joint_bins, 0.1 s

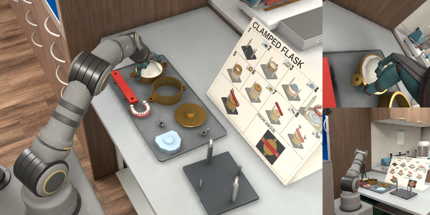R joints -20 42 26 82 -42 29 36, 514 355 28, -3 -2 -100, 86 51 -4, 56, tips 18 -1 105, 16 26 70, 2 108 101. Torso joints 529. Base. Camera 27 -698 1038, 32 62 -72, 89 -46 0

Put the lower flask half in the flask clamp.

135 120 134 131 134 133 121 129 128 128 128 128 128 128 128 128 128 128 128 128 128
